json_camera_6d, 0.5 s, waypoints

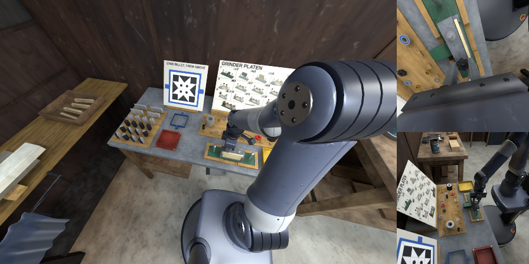R 155 80 689, 0 59 81, -31 77 -56, 26. Base. Camera 703, 0 -59 -81
{"arm": {"position": [0.155, 0.080, 0.689], "rotation": [0.949, 0.256, -0.184, -0.315, 0.769, -0.557], "gripper": 0.026}, "base": [0.000, 0.000, 0.000]}

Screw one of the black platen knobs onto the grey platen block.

{"arm": {"position": [0.154, 0.080, 0.690], "rotation": [0.361, 0.755, -0.548, -0.933, 0.293, -0.210], "gripper": 0.019}, "base": [0.000, 0.000, 0.000]}
